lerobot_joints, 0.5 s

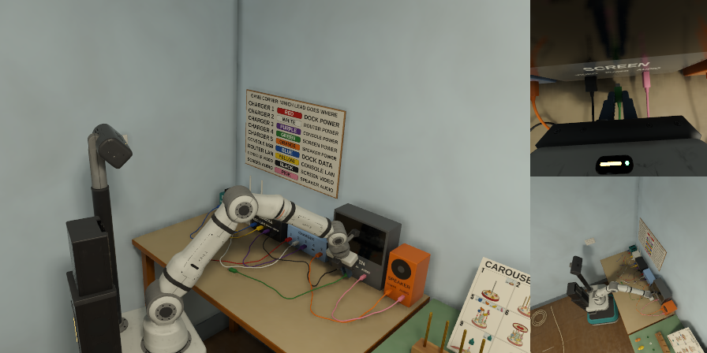R joints 12 33 87 18 39 -39, 732 -95 41, 43 11 -90, 26 -96 0, 13. Torso joints 282. Base. Camera -265 -1194 970, 46 81 -36, 87 -49 3
{"j1.pos": 11.8, "j2.pos": 32.6, "j3.pos": 86.5, "j4.pos": 18.4, "j5.pos": 38.7, "j6.pos": -39.3, "grip.pos": 12, "t1.pos": 281.9, "forward.pos": 0.0, "left.pos": 0.0, "turn_left.pos": 0.0}

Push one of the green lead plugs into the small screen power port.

{"j1.pos": 11.7, "j2.pos": 33.1, "j3.pos": 85.2, "j4.pos": 18.1, "j5.pos": 39.2, "j6.pos": -38.8, "grip.pos": 6, "t1.pos": 281.9, "forward.pos": 0.0, "left.pos": 0.0, "turn_left.pos": 0.0}
